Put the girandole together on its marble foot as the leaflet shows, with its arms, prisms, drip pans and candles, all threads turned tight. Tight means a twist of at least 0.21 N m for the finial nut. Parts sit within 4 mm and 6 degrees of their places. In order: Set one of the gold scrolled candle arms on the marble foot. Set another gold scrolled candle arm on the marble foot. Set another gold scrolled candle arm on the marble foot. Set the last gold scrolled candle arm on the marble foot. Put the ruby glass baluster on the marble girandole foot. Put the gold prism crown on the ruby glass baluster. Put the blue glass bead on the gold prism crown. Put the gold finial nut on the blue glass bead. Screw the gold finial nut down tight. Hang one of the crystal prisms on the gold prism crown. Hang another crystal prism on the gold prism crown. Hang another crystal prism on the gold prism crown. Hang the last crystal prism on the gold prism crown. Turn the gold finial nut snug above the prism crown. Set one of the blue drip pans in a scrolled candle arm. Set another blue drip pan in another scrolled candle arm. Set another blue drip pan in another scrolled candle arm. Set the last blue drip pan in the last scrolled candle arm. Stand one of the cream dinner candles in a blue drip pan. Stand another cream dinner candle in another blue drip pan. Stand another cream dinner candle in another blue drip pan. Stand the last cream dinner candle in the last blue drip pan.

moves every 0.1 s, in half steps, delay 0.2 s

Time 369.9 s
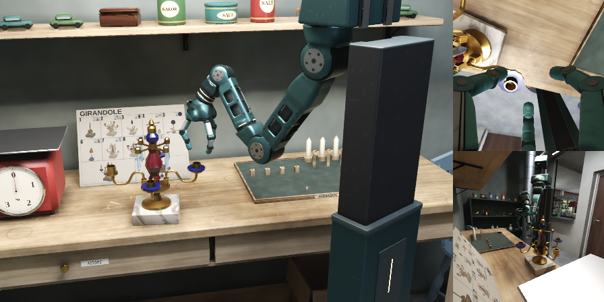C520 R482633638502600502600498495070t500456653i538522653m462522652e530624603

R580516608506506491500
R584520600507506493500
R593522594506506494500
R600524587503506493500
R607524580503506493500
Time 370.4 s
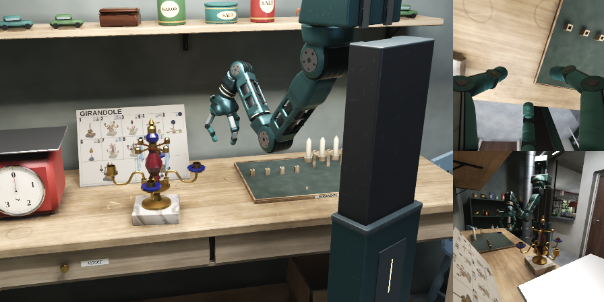C520 R506637669510599506599491489070t500456653i538522653m462522652e541620618

R610526573503506493500
R616526564501506494500
R619524555499506496500
R622524545499506496500
R625524539499506498500
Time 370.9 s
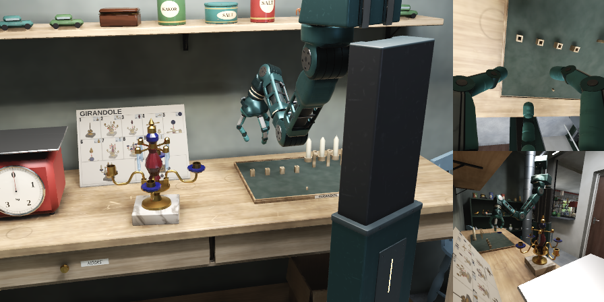C520 R533643686515599506598486484070t500456653i538522653m462522652e552619624

R630526528499506498500
R632526520499506498500
R632524510497506499500
R632522503497506502500
R633524493497506502500
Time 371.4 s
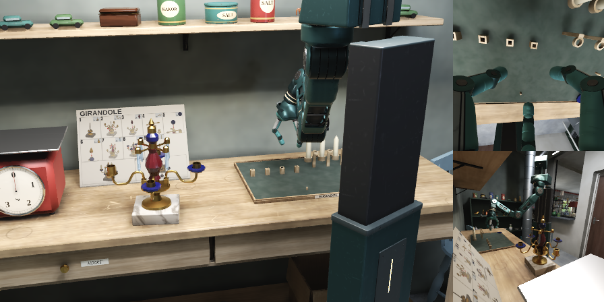C520 R567650694516599503597485479070t500456653i538522653m462522652e568617628

R631526484497508502500
R630524475498508504500
R629522466499508506500
R625524457500506507500
R622528449500506507500
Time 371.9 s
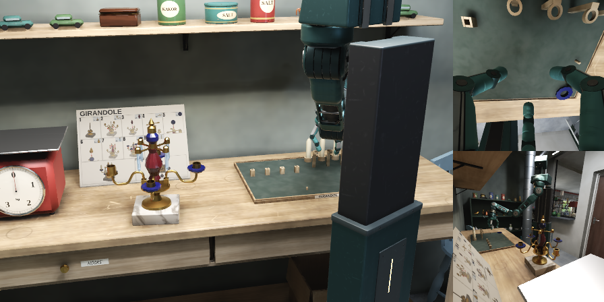C520 R602657690513599500595488473070t500456653i538522653m462522652e586615627

R618532442500508507500
R612536437501508509500
R591546438502506511500
R570554446501506509500
R540552466501504504500
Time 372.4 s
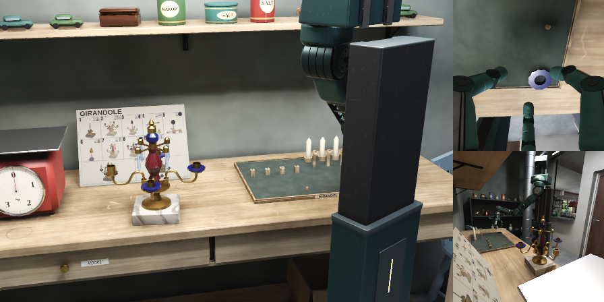C520 R633665675504600500594496467070t500456653i538522653m462522652e603612620

R515544487
R502528499500500500500
hold
R500500500
hold
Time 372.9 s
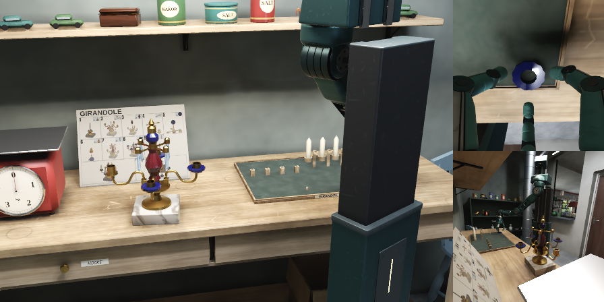C520 R640676669500600500594500465070t500456653i538522653m462522652e610610616

R499502498
R500514500
R498528501500498500500
R499532503
R501528502
